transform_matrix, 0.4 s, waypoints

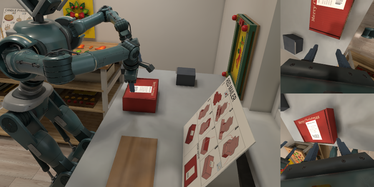R 470 -45 942, -2 47 -88, 4 -88 -47, 60. L 418 249 941, 35 1 -94, -94 -6 -35, 60. Base. Camera 667 -1046 1408, -14 88 -45, 99 17 2
right matrix: 0.999 0.042 -0.019 0.470 0.046 -0.883 0.467 -0.045 0.003 -0.467 -0.884 0.942; gripper: 0.060
left matrix: 0.062 -0.936 0.346 0.418 -0.998 -0.060 0.015 0.249 0.007 -0.346 -0.938 0.941; gripper: 0.060
base: 0.000 0.000 0.000

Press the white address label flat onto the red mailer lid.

done
